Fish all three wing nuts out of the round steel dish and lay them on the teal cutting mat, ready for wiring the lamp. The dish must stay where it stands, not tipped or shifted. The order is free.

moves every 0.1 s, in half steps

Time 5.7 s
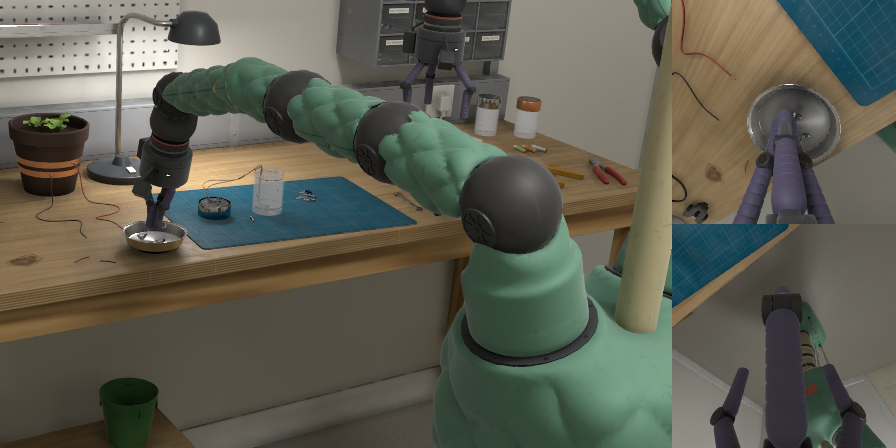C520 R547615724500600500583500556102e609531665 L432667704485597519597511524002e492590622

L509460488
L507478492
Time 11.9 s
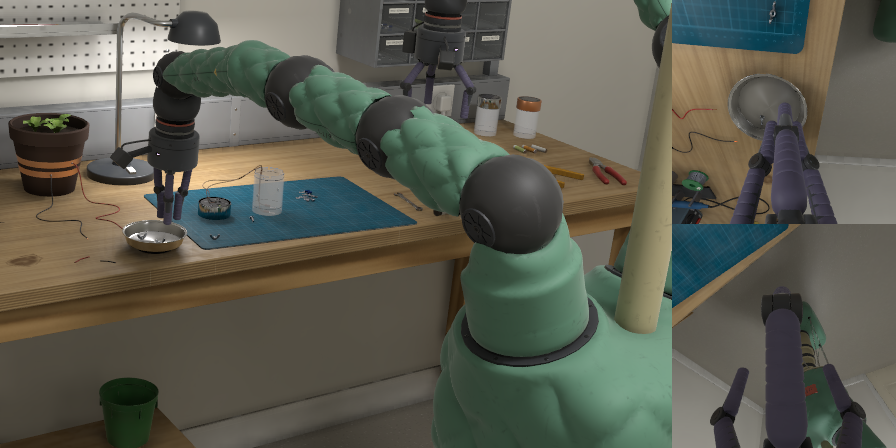C520 R547615724500600500583500556102e609531665 L438661697496600507588507452018e493586622

hold
L501520497499502503500
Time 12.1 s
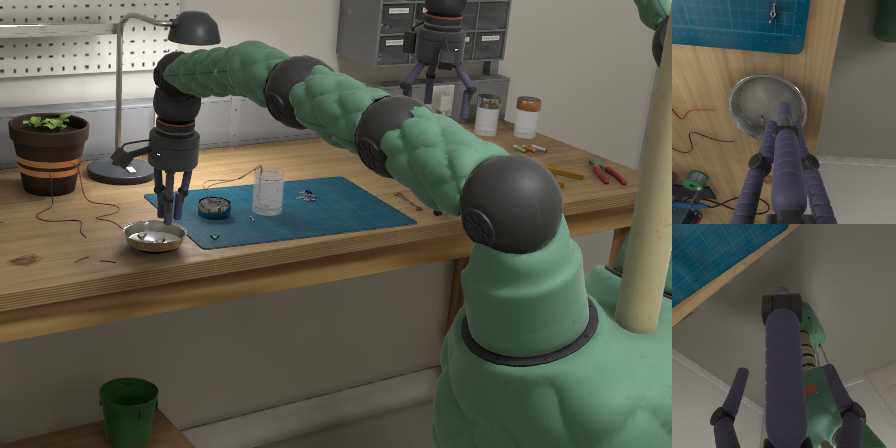C520 R547615724500600500583500556102e609531665 L438661697496600507588507452018e493586622

L501542497499504503500
L502554499
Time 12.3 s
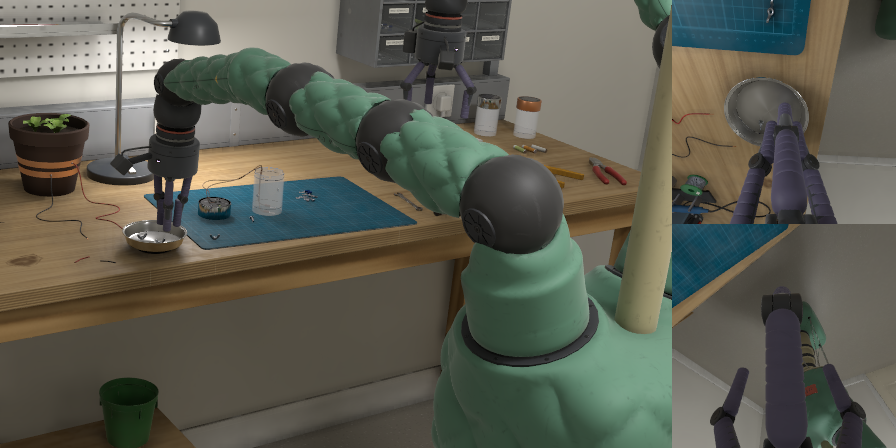C520 R548615724500600500583500556102e609531665 L438666697495600506587507451018e493589623

L500546500
L502528499
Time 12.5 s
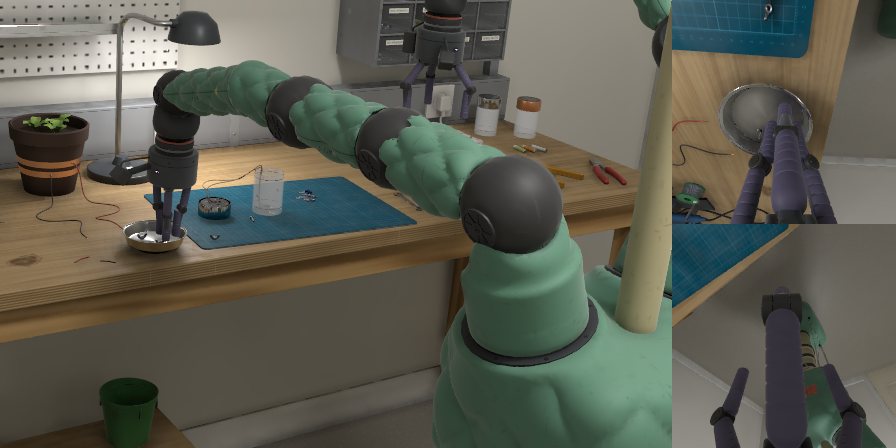C520 R547615724500600500583500556102e609531665 L438670697495600506587507451018e493594624

hold
hold
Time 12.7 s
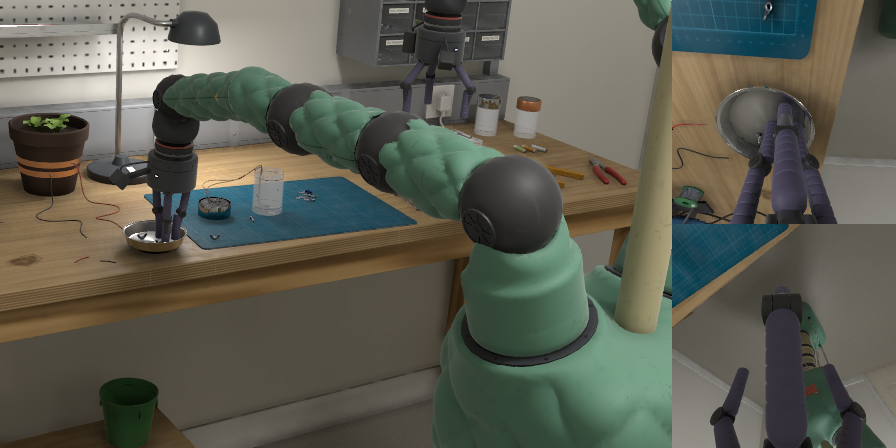C520 R547615724500600500583500556102e609531665 L438671697495600506587507451018e494596624

L503498494501500502482
hold
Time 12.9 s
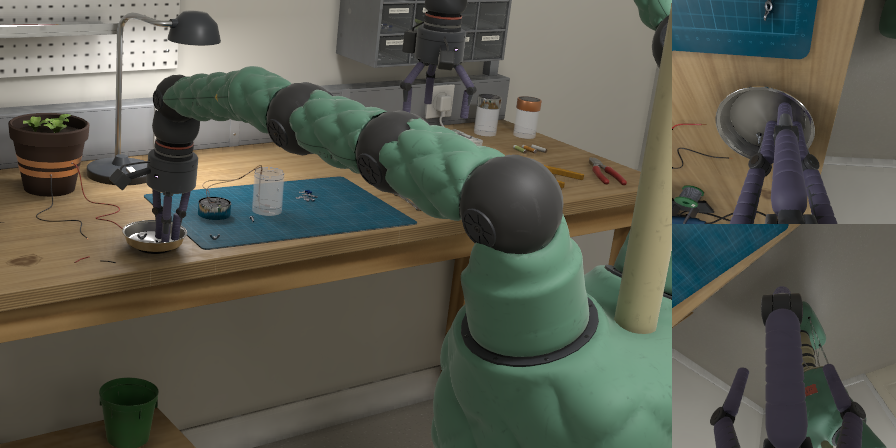C520 R547615724500600500583500556102e609531665 L438671697495600506587508451018e494596624

hold
L504494495
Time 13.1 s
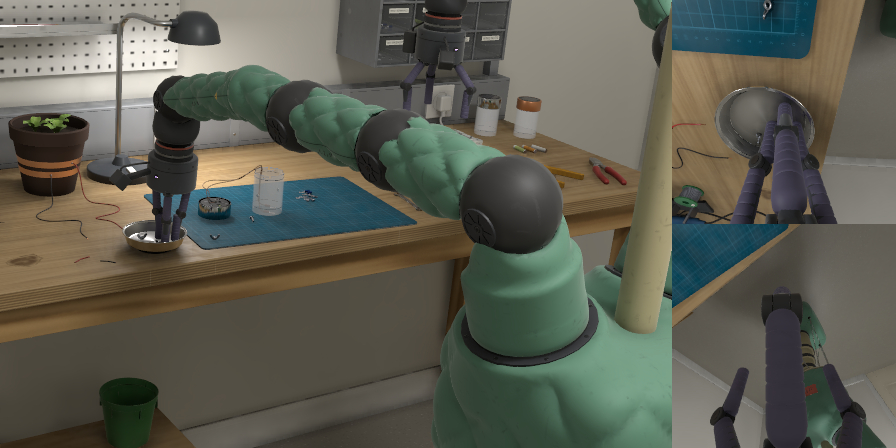C520 R547615724500600500583500556102e609531665 L437671697494600506587508451015e493595624

hold
hold
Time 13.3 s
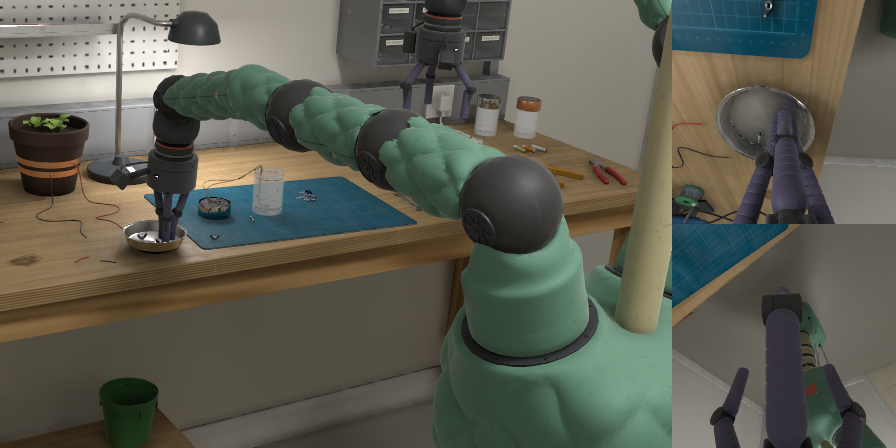C520 R547615724500600500583500556102e609531665 L438671697494600506587508451003e493595624

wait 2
L504494495
L505480493
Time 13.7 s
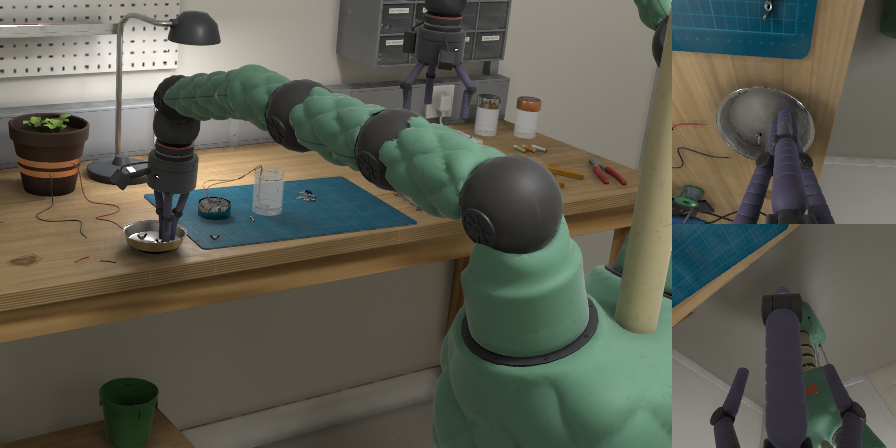C520 R547615724500600500583500556102e609531665 L438671697494600506587508451003e493595624

L505462493
L507448492
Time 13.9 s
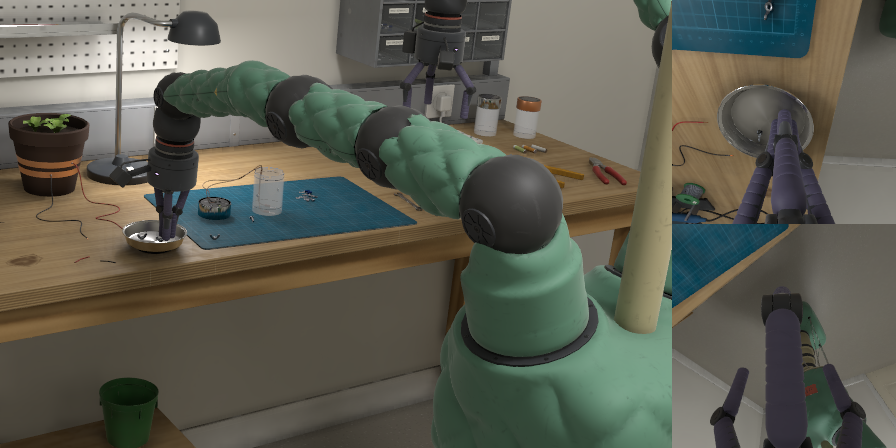C520 R547615724500600500583500556102e609531665 L438669697494600506587508451003e493592623

L507446492
L507460492
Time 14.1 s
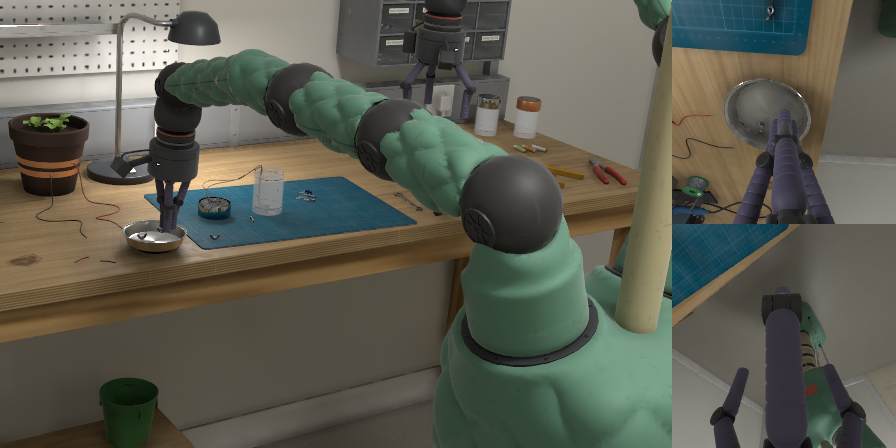C520 R547615724500600500583500556102e609531665 L438665697494600507587508451003e493588623

hold
hold
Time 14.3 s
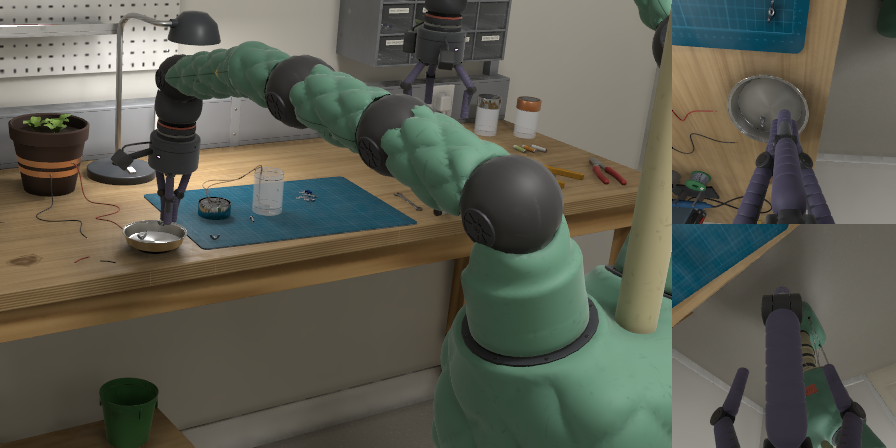C520 R548615724500600500583500556102e609531665 L438662697494600507587508451003e493586622

hold
hold
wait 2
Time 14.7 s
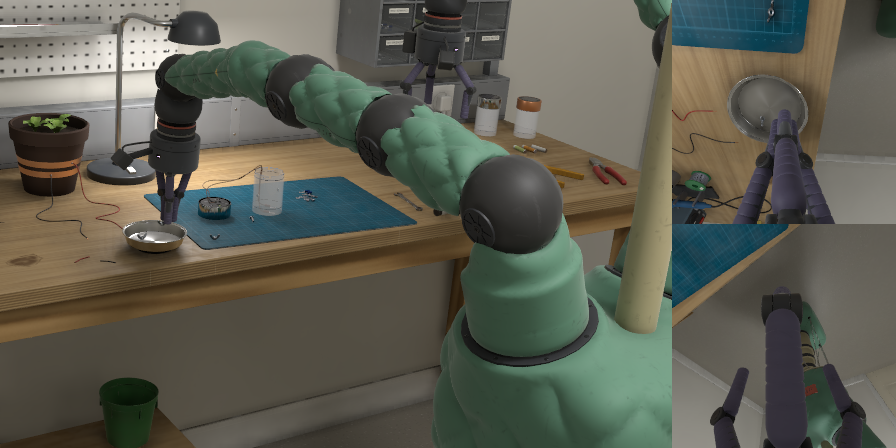C520 R547615724500600500583500556102e609531665 L438662697494600506587508451003e493586622

L503494496
hold
hold
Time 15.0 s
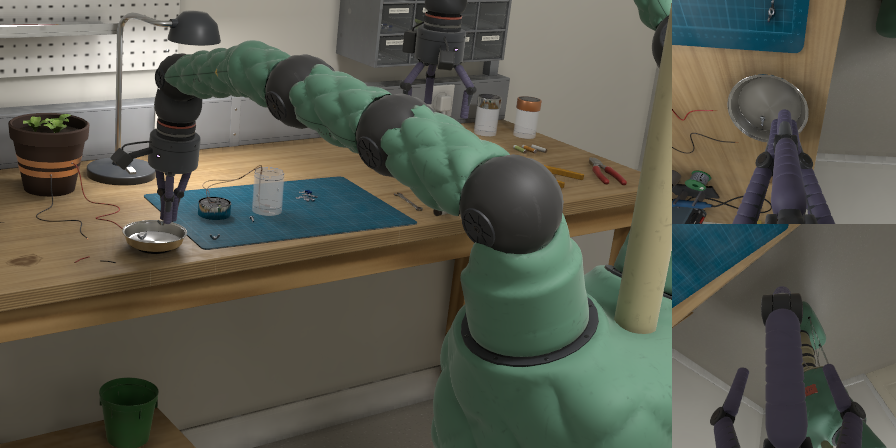C520 R547615724500600500583500556102e609531665 L438662697494600506587508451003e493586622

hold
L517496507
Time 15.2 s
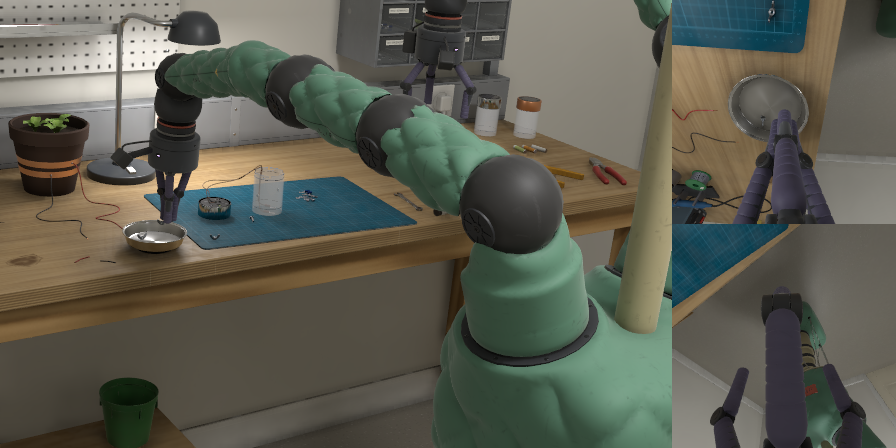C520 R547615724500600500583500556102e609531665 L438662697494600506587508451003e493586622

L535498518
L561498537503500501500
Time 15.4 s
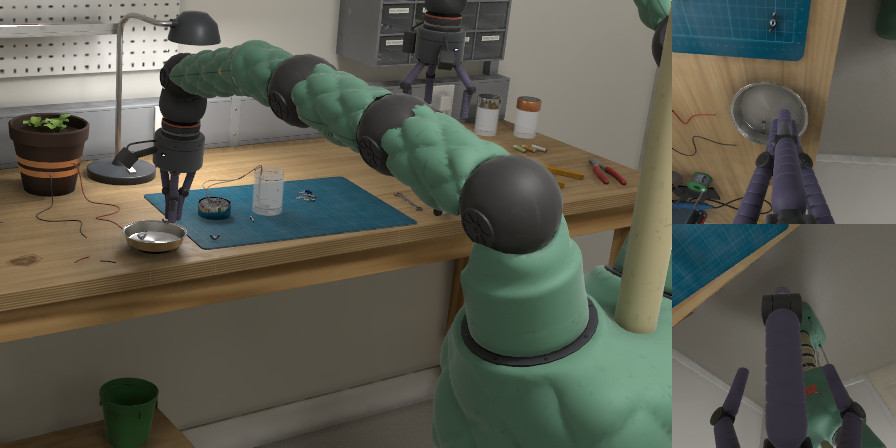C520 R547615724500600500583500556102e609531665 L441662699494600506587508451003e494586623

L581496552
L596494564503502501500
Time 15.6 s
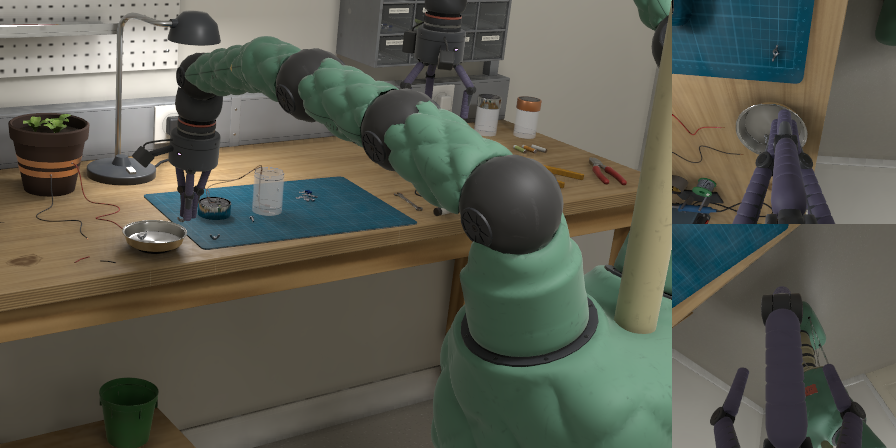C520 R547615724500600500583500556102e609531665 L448662704494600507587509451003e496584625

L603500567503502501500
L598516567
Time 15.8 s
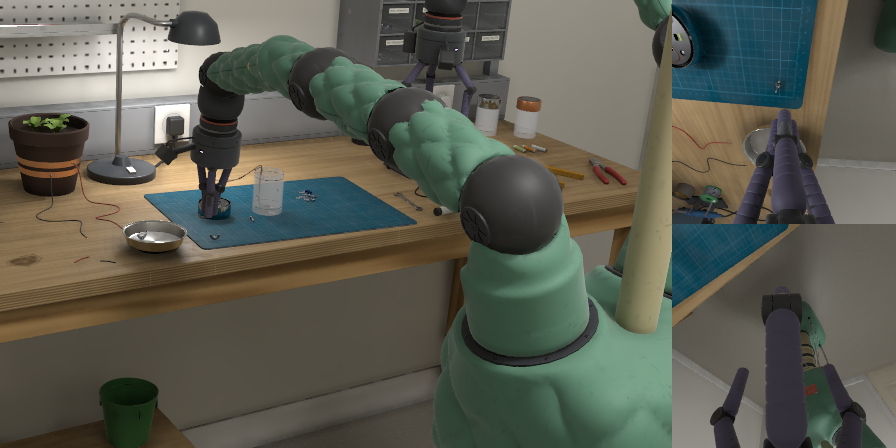C520 R548615724500600500583500556102e609531665 L454662708494600508586509450003e500584628

L586534562503500501500
L561550544
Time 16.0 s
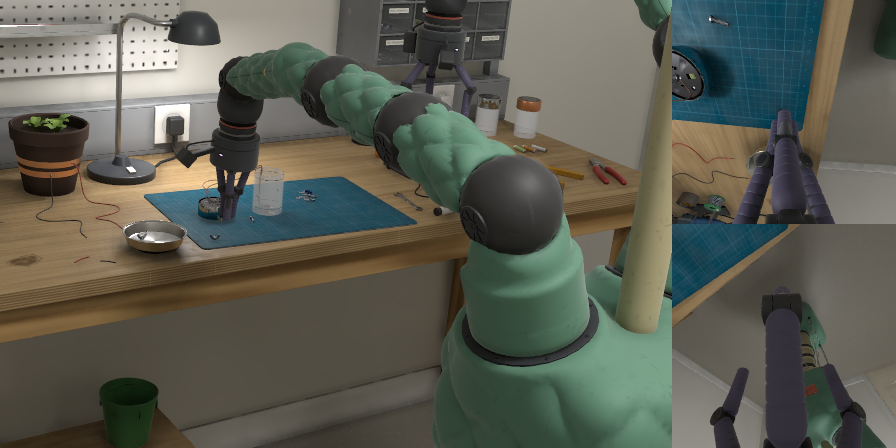C520 R548615724500600500583500556102e609531665 L463666715494599508586509450003e504587631

L535556527503500501500
L515546510
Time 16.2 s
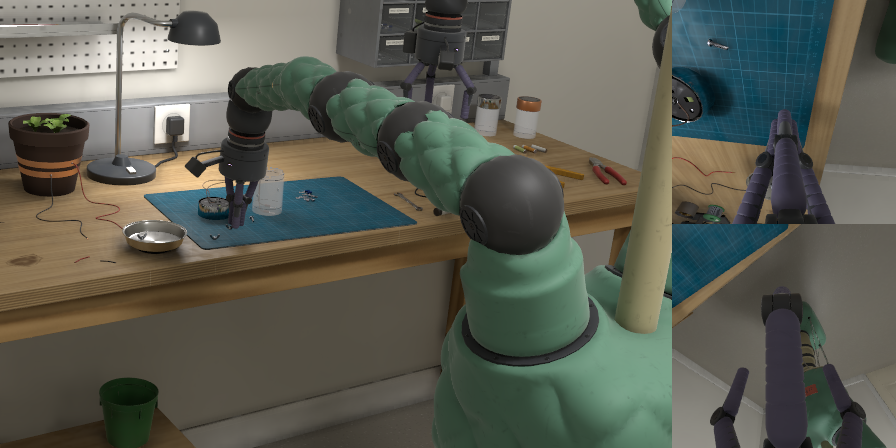C520 R548615724500600500583500556102e609531665 L466671718494599509586510450003e507593634

L505532502503500501511
hold
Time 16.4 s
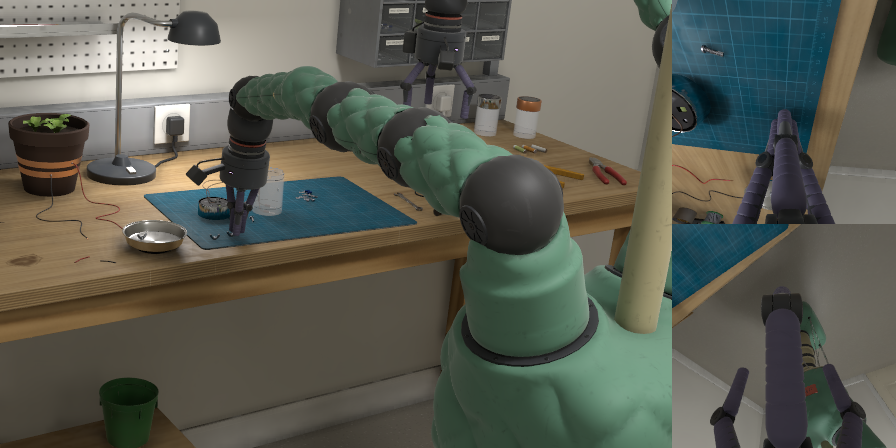C520 R548615724500600500583500556102e609531665 L466673718494599509586510451003e508597635

hold
hold
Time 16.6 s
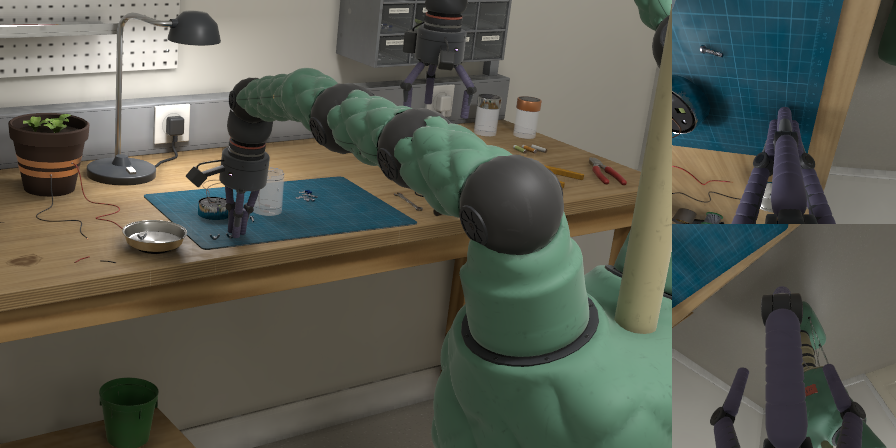C520 R548615724500600500583500556102e609531665 L466674718493599509586510451015e508597635

hold
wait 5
L502496492
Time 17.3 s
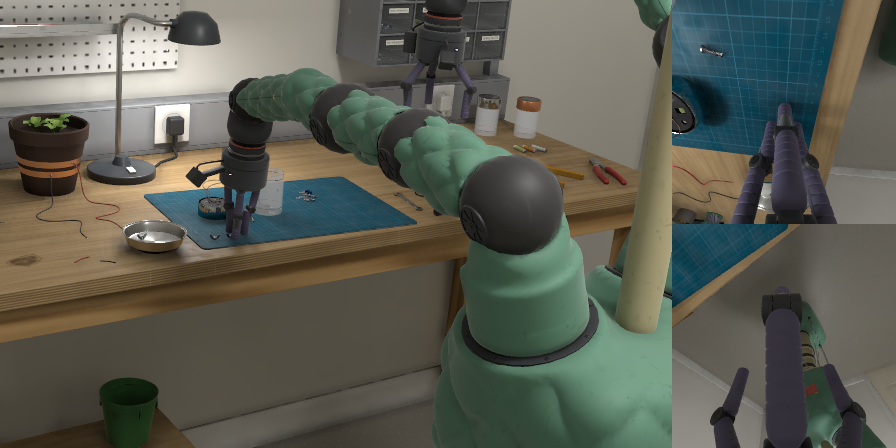C520 R548615724500600500583500556102e609531665 L466674718493599509586510451017e508597635

hold
hold
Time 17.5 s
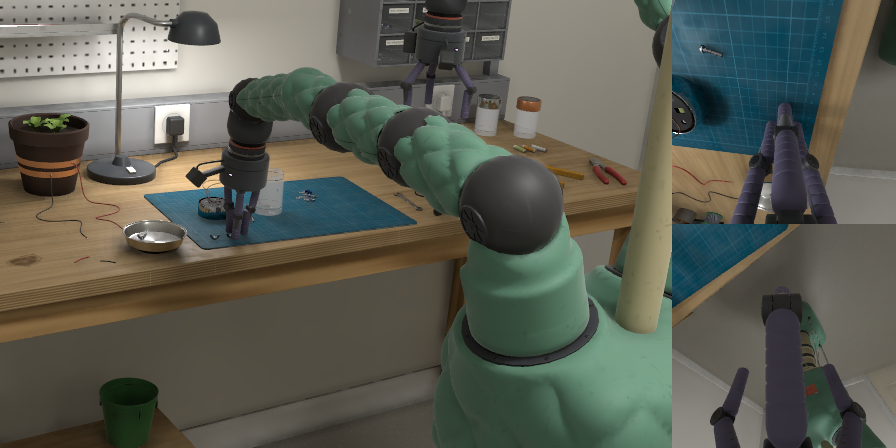C520 R548615724500600500583500556102e609531665 L466674718493599509586511451017e508597634

hold
L502498492
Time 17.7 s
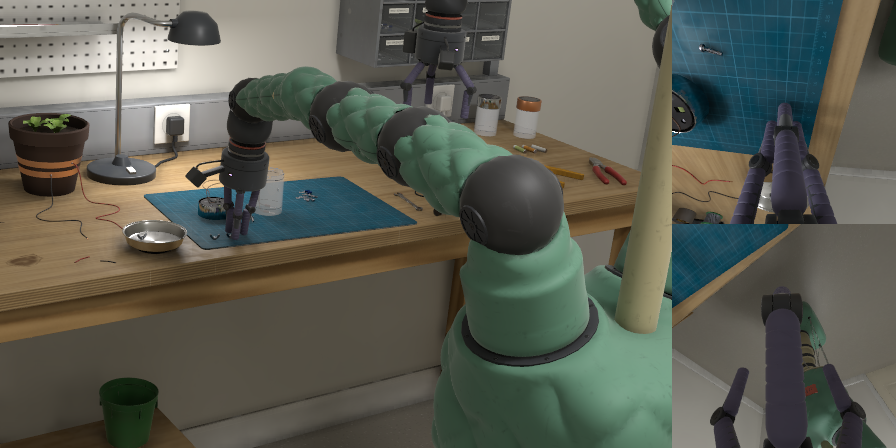C520 R548615724500600500583500556102e609531665 L466674718493599509586511451017e508597634

hold
hold
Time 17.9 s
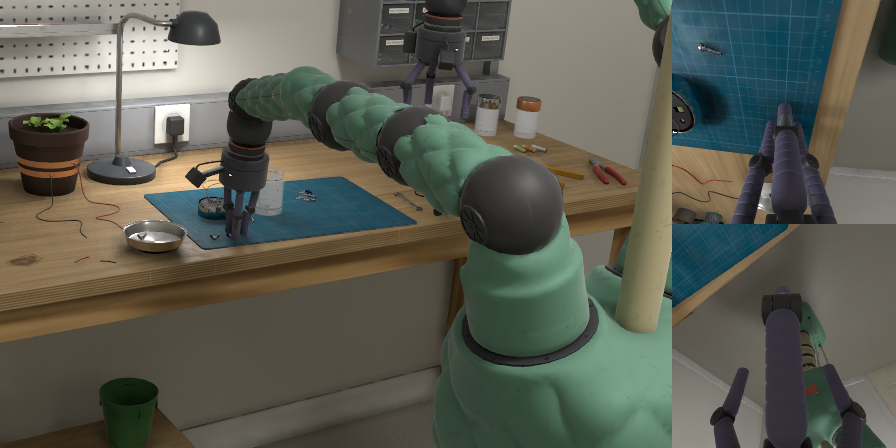C520 R548615724500600500583500556102e609531665 L466674718493599509586511451017e508596634

L504480491
L503460489
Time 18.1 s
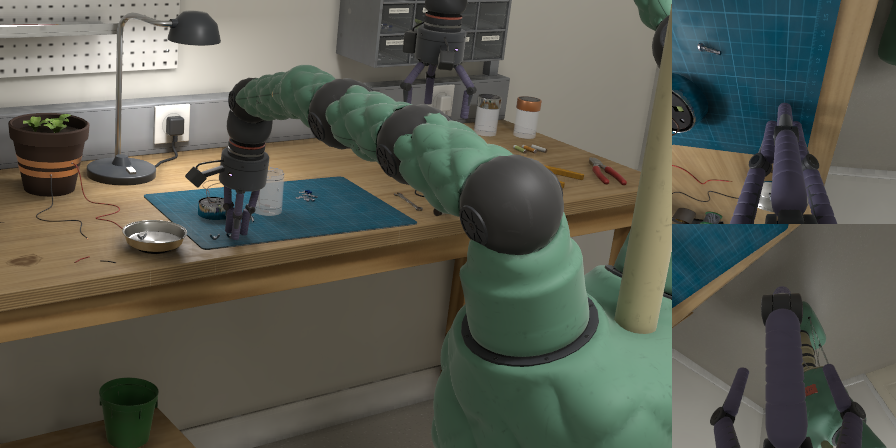C520 R548615724500600500583500556102e609531665 L466674718493599509586510451017e508596634

L490430482
L473418471504502503500
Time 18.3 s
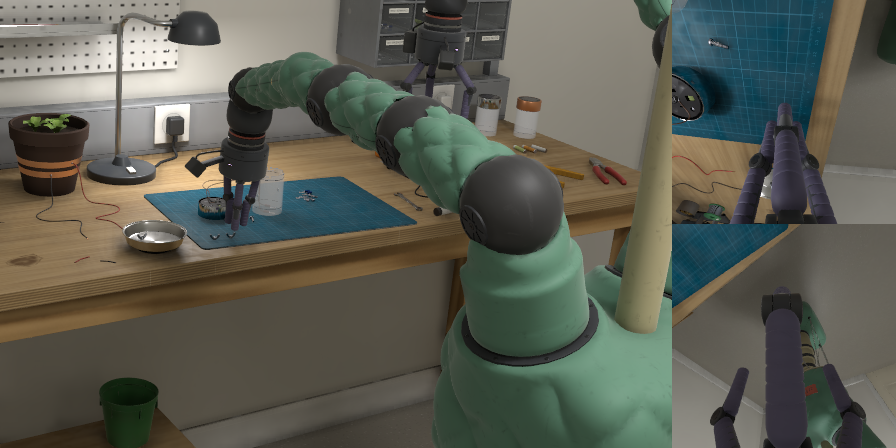C520 R548615724500600500583500556102e609531665 L465667717493599510586511451017e507590633

L443430458505502504500
L418456446505502504500
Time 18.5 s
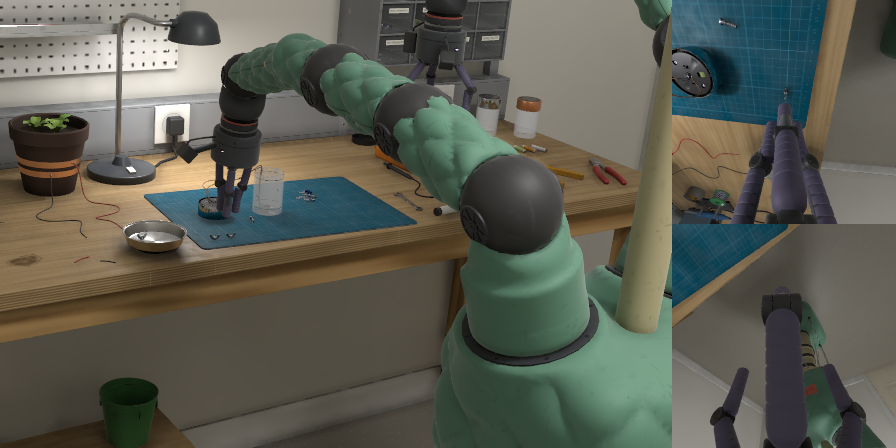C520 R548615724500600500583500556102e609531665 L460661713492599511586513450017e504583630

L400480441505500504500
L392494443506502506500
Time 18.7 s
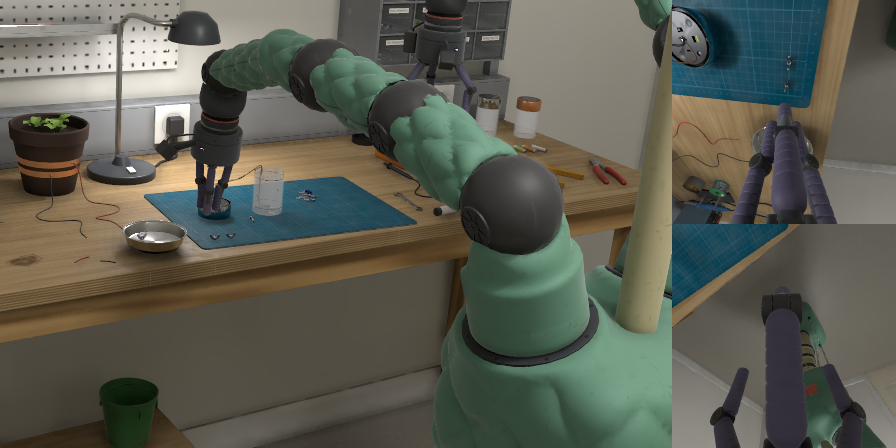C520 R548615724500600500583500556102e609531665 L451660709490599513585515450017e500581627

L392500443506502506500
L398502446506502506500
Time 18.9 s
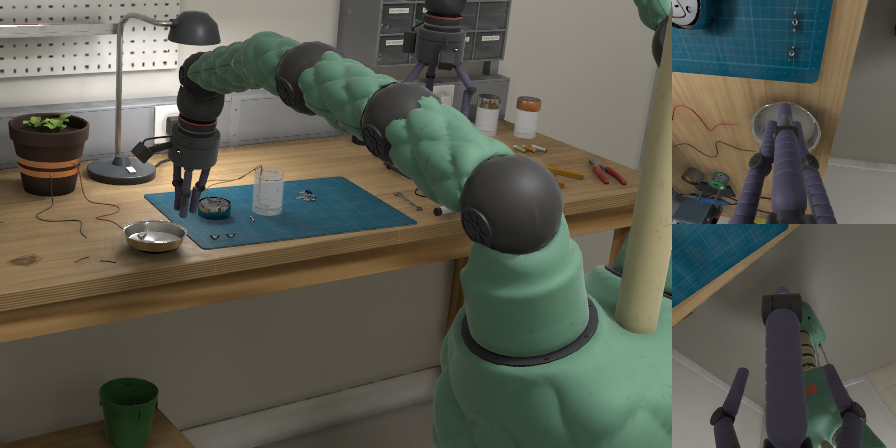C520 R547615724500600500583500556102e609531665 L444661706489598514585516450017e496582624

L413500454506500506500
L435500465504500507500
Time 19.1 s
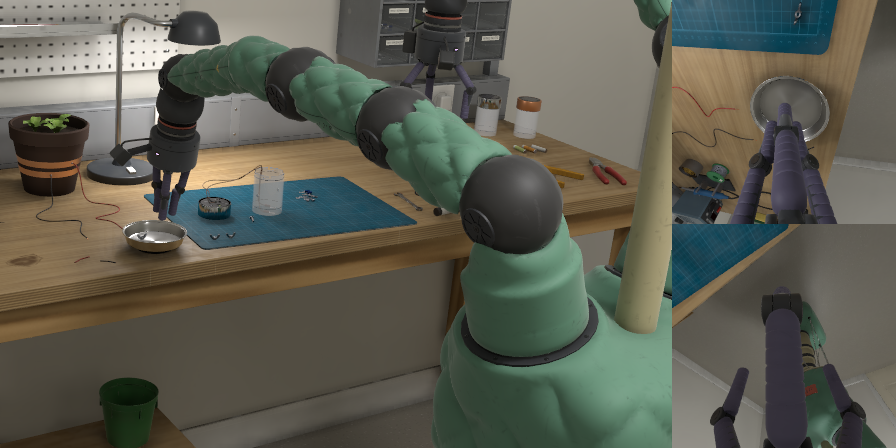C520 R547615724500600500583500556102e609531665 L436661702488598516585518450017e493583621

L463498479
hold
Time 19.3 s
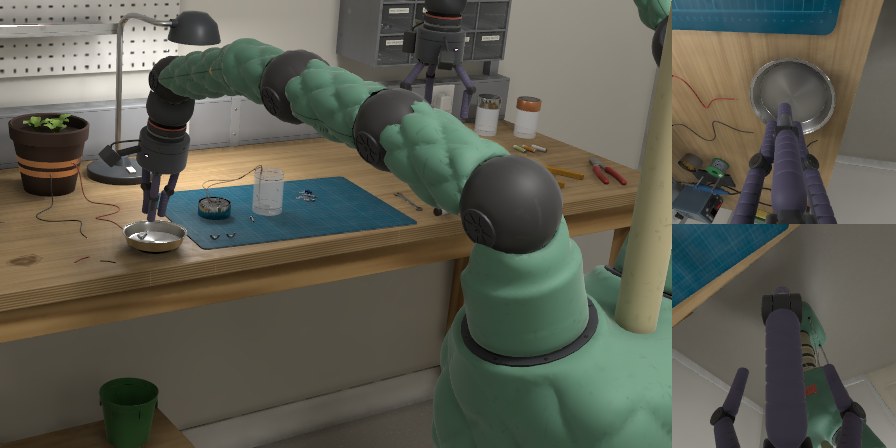C520 R547615724500600500583500556102e609531665 L431661700486598516584520450017e491584620

L499496494
hold
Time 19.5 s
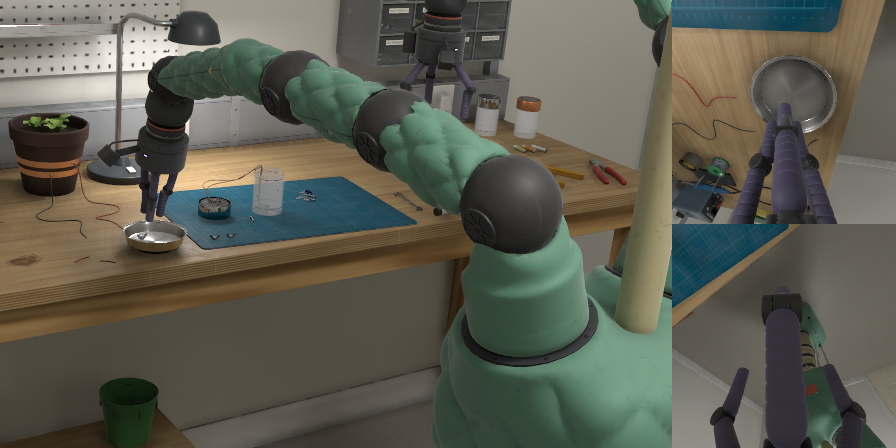C520 R547615724500600500583500556102e609531665 L431661699486598516584520450017e491584620

hold
hold
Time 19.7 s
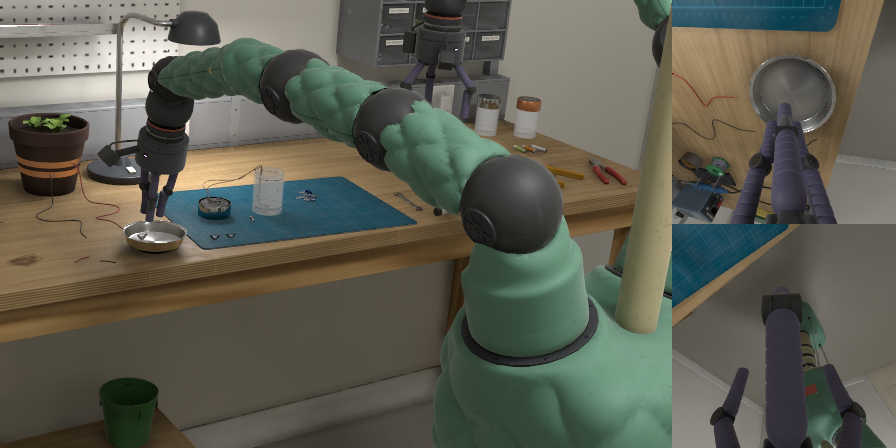C520 R547615724500600500583500556102e609531665 L431661699486598516584520450017e491584620

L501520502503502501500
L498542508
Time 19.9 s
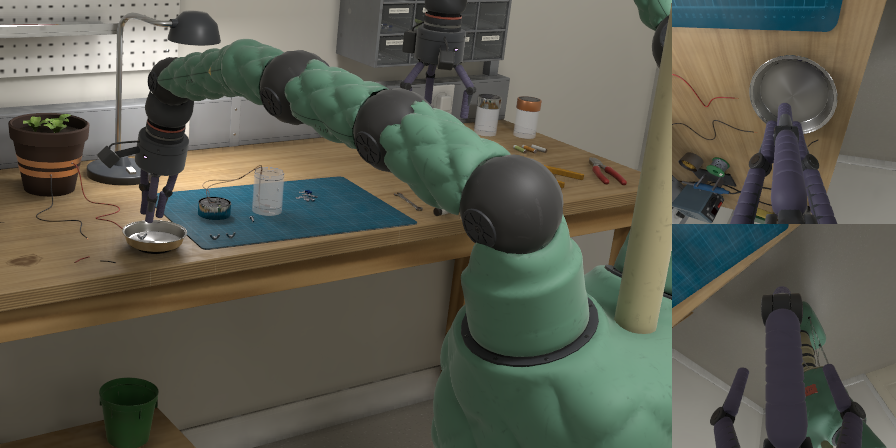C520 R547615724500600500583500556102e609531665 L430663700486598517584521450017e491584620

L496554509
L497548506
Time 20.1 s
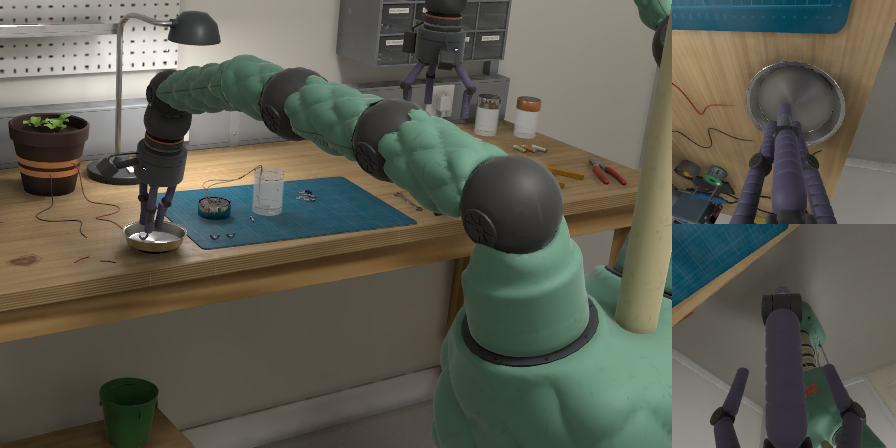C520 R547615724500600500583500556102e609531665 L430668701486598517584521449017e491590621

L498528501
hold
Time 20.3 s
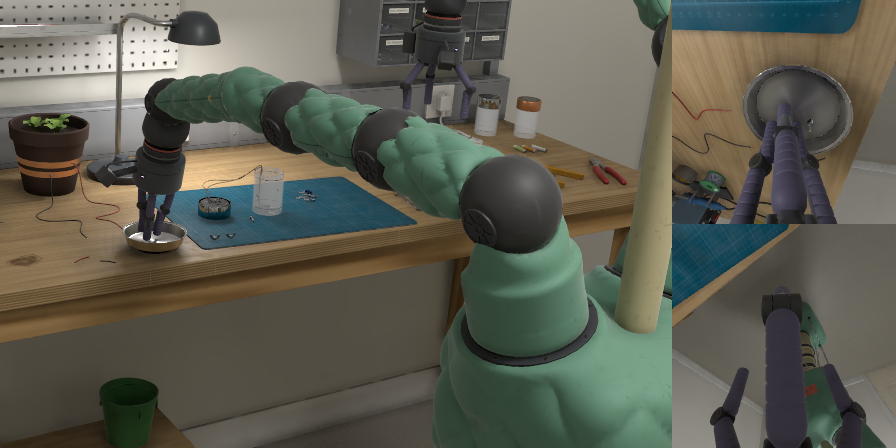C520 R547615724500600500583500556102e609531665 L429671701486598517584521449017e492595622

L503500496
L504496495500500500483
